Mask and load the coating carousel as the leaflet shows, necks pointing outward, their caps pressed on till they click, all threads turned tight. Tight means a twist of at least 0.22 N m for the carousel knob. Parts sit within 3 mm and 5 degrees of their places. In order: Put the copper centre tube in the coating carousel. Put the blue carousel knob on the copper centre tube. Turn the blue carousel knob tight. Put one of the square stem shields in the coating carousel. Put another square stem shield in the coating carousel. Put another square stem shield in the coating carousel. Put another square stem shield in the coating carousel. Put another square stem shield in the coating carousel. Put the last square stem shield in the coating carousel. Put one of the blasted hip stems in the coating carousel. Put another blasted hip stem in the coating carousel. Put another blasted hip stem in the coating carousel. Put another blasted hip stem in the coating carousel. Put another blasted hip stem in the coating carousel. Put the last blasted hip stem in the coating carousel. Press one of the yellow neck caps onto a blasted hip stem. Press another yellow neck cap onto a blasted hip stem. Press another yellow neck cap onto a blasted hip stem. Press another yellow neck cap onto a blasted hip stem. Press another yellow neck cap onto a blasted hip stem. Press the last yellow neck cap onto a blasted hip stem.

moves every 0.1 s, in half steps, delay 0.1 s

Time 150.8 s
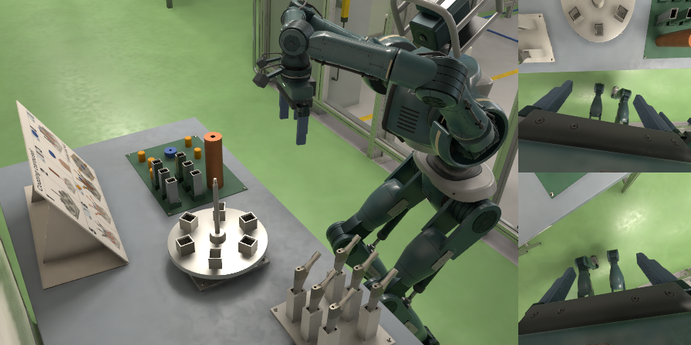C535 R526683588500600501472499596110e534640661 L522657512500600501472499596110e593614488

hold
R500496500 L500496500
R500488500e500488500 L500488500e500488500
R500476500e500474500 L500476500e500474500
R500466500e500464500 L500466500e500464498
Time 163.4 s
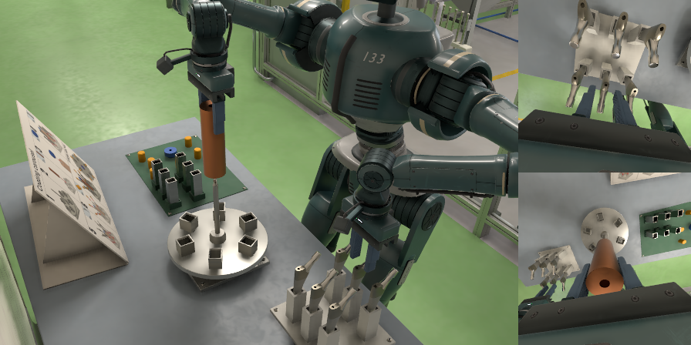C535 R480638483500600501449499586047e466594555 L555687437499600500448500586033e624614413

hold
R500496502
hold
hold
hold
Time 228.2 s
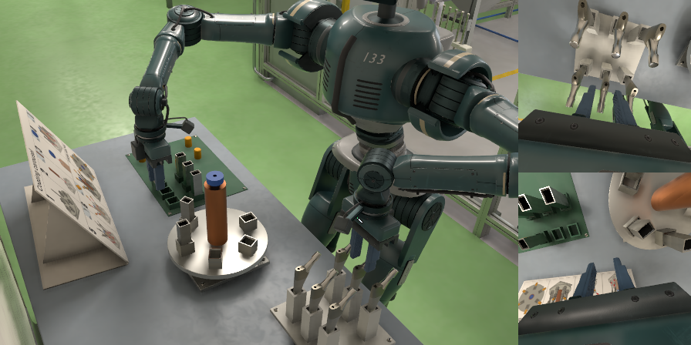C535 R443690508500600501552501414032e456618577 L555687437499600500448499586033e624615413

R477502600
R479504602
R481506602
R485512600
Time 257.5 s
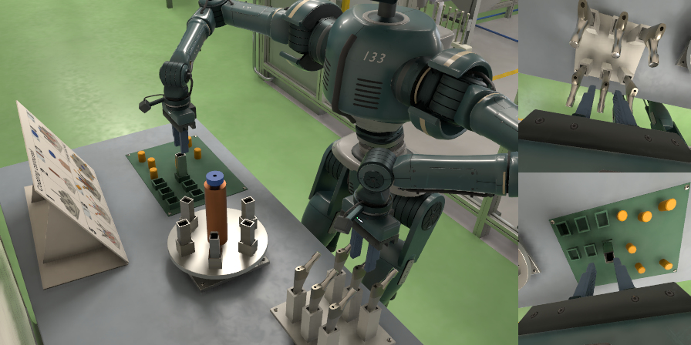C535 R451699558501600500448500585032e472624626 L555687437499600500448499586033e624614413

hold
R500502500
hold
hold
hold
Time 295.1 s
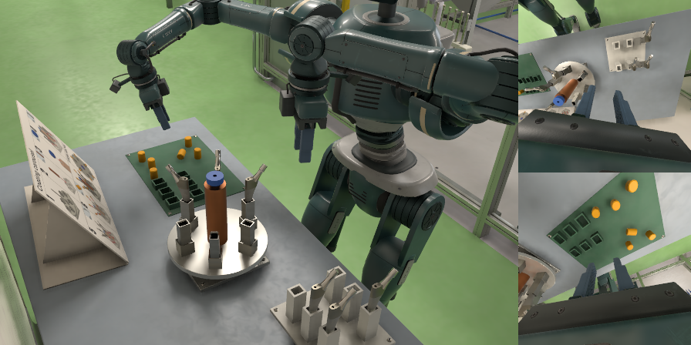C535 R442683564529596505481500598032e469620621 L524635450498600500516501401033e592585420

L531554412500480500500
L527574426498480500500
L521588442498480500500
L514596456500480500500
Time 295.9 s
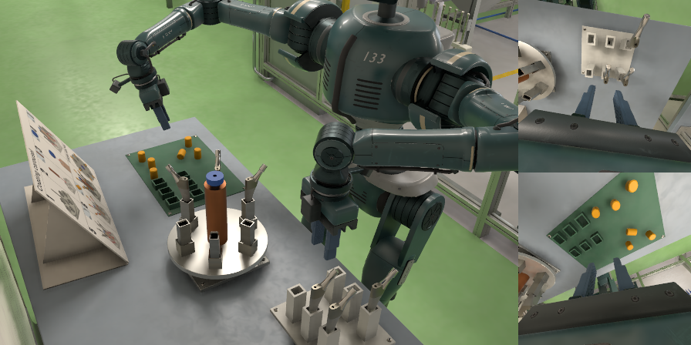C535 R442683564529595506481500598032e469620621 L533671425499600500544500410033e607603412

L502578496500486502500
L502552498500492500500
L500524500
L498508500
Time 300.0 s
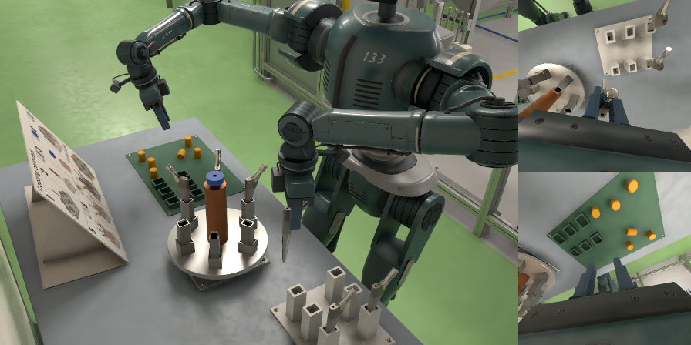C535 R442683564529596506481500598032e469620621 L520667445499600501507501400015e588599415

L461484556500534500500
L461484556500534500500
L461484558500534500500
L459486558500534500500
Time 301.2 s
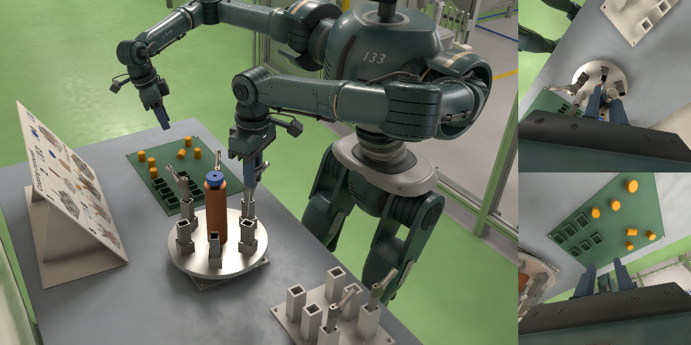C535 R442683564529596506481500598032e469620621 L501664471499600501451500413015e561597428

hold
hold
L502512498
L502526498498500498500
L502540498
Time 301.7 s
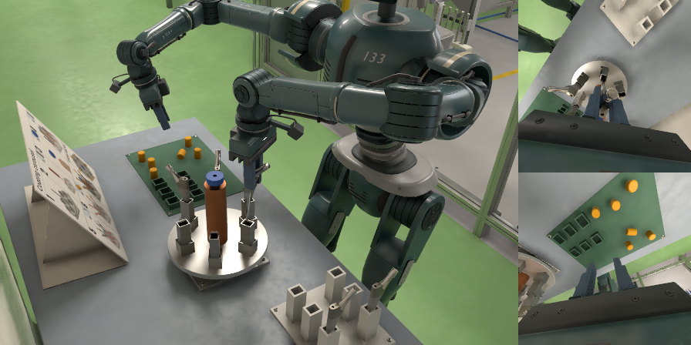C535 R442683564529595506481500598032e469620621 L501666471499600501452500413015e561598427

L500546500
L500552500
L500556500
L500556500
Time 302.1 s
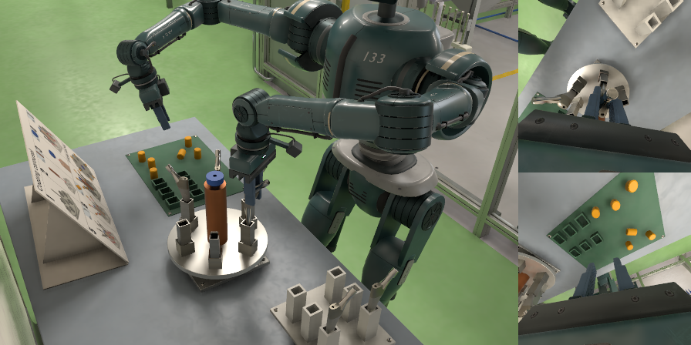C535 R442683564529595506481500598032e469620621 L501677471500600500451500413015e559602427

L500552500
L498538500
L500524500
L500510500
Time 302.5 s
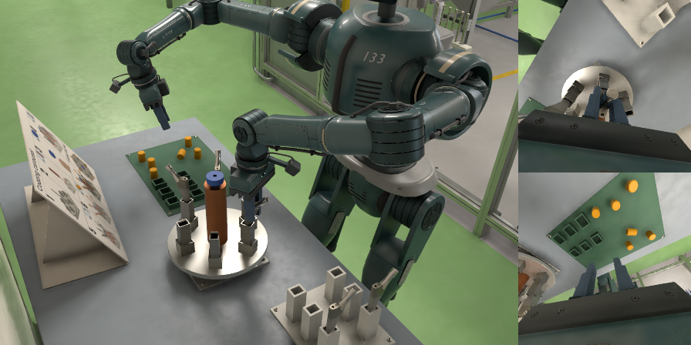C535 R442683564529595506481500598032e469620621 L501687471500600500452500413015e557608427

hold
hold
L502506500500500500515
hold
hold
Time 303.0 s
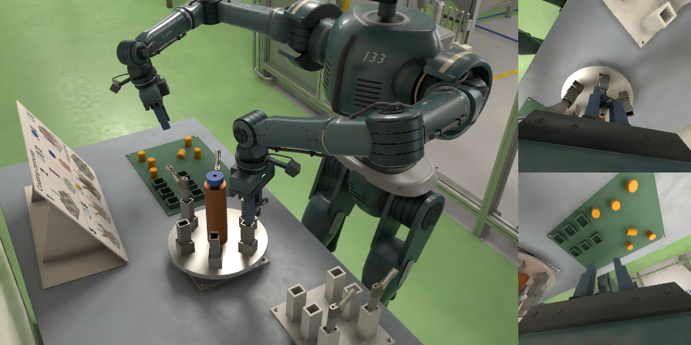C535 R442683564529596505481500598032e469620621 L501687471500600500452500413016e557609427

hold
L500496500
L500480500
L502460498500498500500
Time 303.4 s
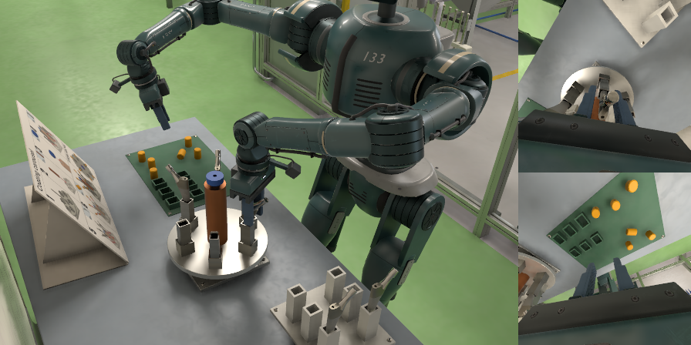C535 R442683564529595506481500598032e469620621 L501688471500600500452500413030e557609427

L510442494500492500500
L524438490500486500503
L550458478500478500500e552466476
L574488465500470500500
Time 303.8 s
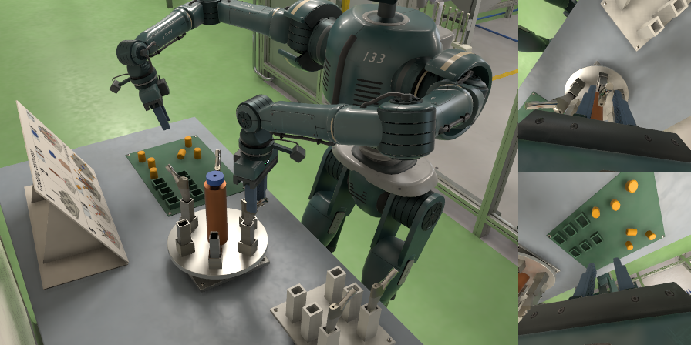C535 R442683564529595505481500598032e469620621 L504677470500600500457500410034e561603425

L582504461500466500500
L582508459500466500500
L582510459500466500500
L580510457500466500500
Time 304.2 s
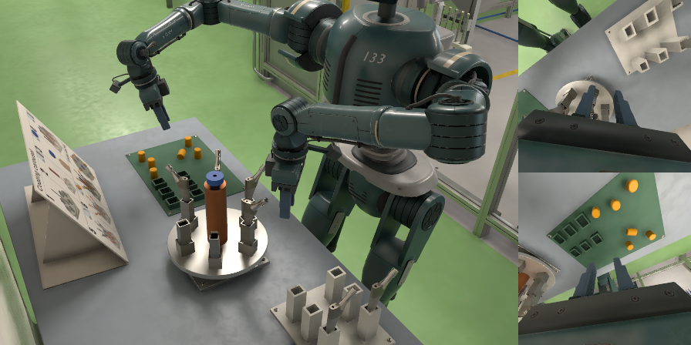C535 R442683564529595505481500598032e469620621 L521676462499600500480500402033e578601417

L578510453500466500500
L576512451500466500500e600514485
L576512449500466500500e604516493
L573510445500466500500
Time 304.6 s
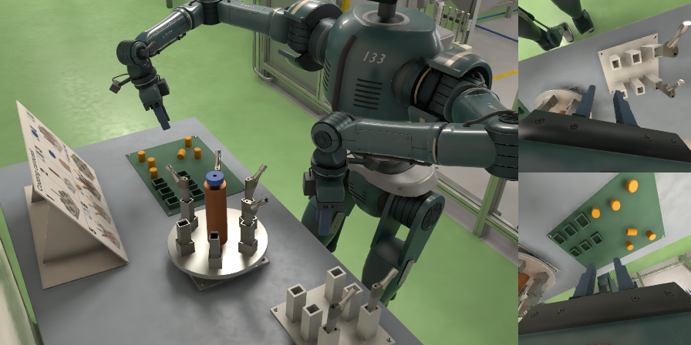C535 R442683564529595505481500598032e469620621 L538678452498600500506500400033e600604412

L571508439500466500500
L565508435500466498500
L557510431500466498500
L549512430500468500500
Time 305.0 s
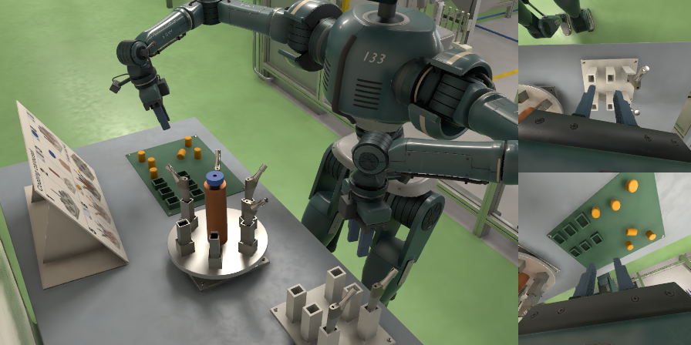C535 R442683564529595505481500598032e469620621 L554680439498600500532501405033e624611414

L535522442500474500500
L520530462500482500500
L508522480498490500500
L502510494
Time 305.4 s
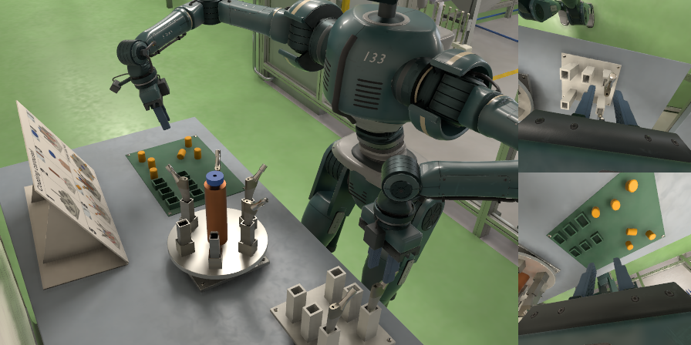C535 R442683564529596505482500598032e469620621 L562685426498600500550502413033e636618418

L498504500
hold
hold
L500500500
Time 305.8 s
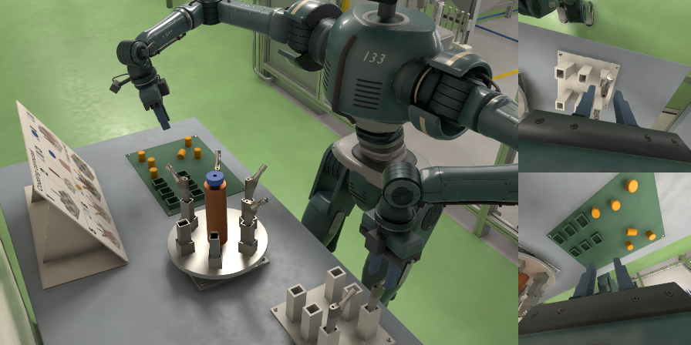C535 R442683564529595506481500598032e469620621 L562686426498600500551501414033e636618418

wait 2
L500514500
L502530498
L502542498
L500546500
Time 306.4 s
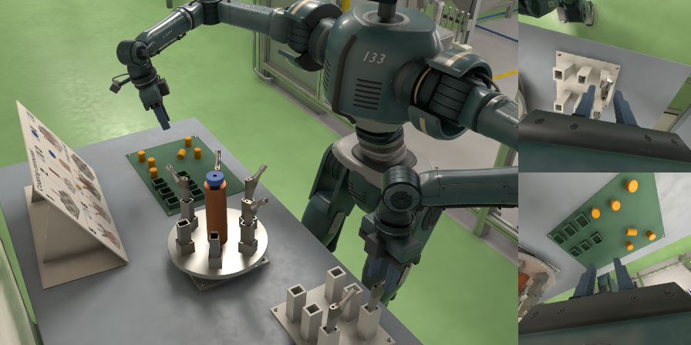C535 R442683564529595506481500598032e469620621 L562689426498600500551501414033e636619417

L500540500
L500530500
L500516500
hold
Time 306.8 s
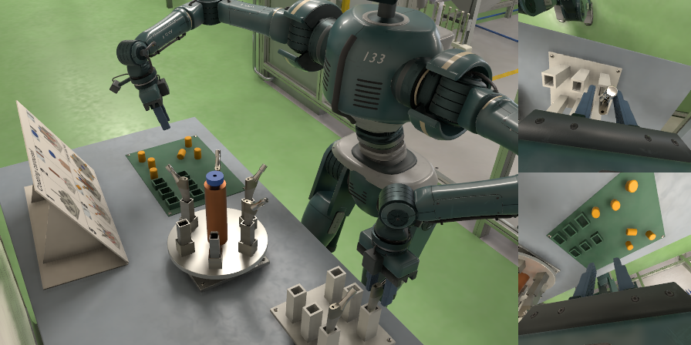C535 R442683564529596506481500598032e469620621 L562698426498600500551501414033e634620416

hold
L500500500500500500466
hold
hold
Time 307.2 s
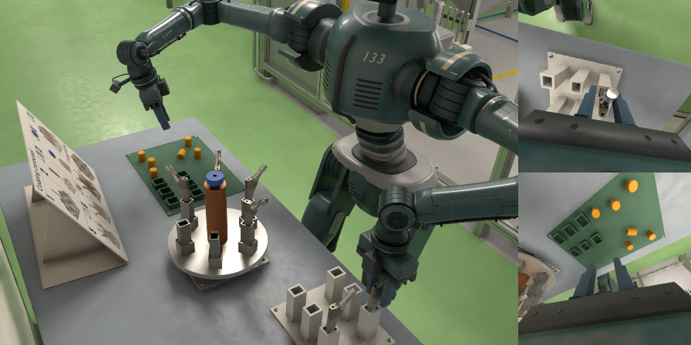C535 R442683564529595506481500598032e469620621 L562699426498600500551501414025e634620416

hold
hold
hold
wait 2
L500482500
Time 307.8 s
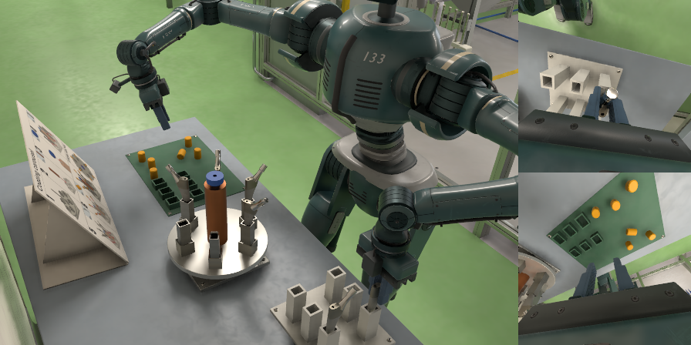C535 R442683564529595506481500598032e469620621 L562699426498600500551501414015e633620416

L500460500
L500436500
L500418502
L500414502500504500500
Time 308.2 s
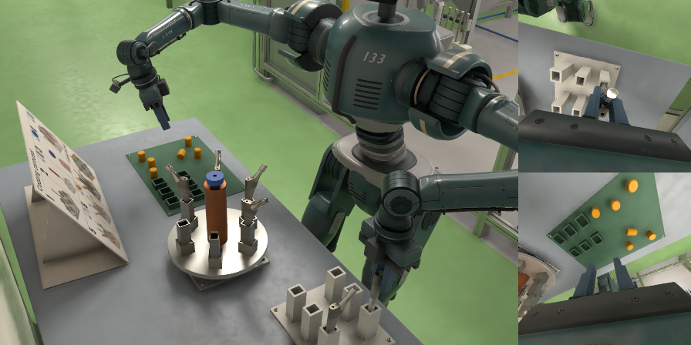C535 R442683564529595506481500598032e469620621 L562688426498600499551501414015e636620417

L496424502500508498500
L480444508500520498500
L462464516500530500500
L454480520500536500500
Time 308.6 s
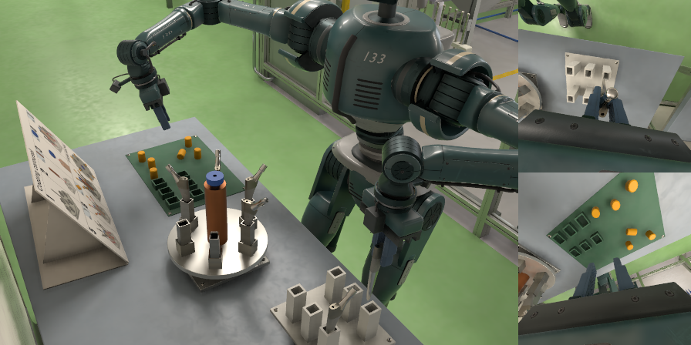C535 R442683564529596506481500598032e469620621 L559673427498600499541500409015e635617417

L450486520500536500500
L450490522500536500500
L450492522500536500500
L450492522500536500500
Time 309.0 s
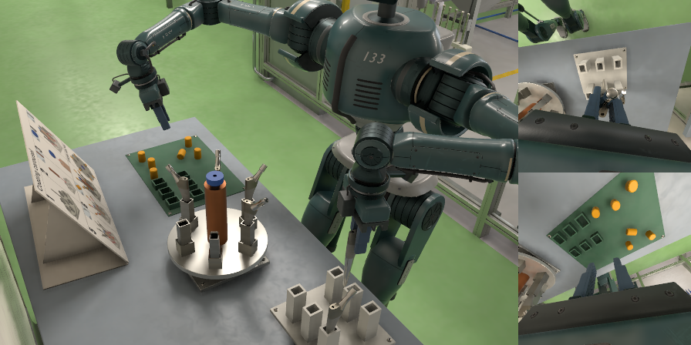C535 R442683564529596506481500598032e469620621 L548671431499600500515500401015e623611413

L450492520500536500500
L448490520500536500500
L450490522502536500500e442478499
L450492522500536500500
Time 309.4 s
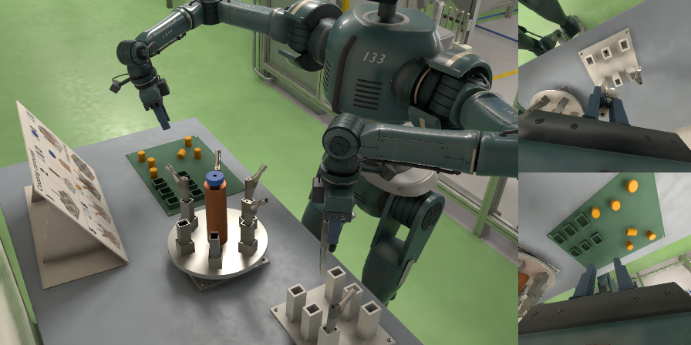C535 R442683564529596506481500598032e469620621 L537669436499600500487500401015e610607412

L450492520500536502500
L450492522500536500500
L450490522500536500500
L450492522500536500500
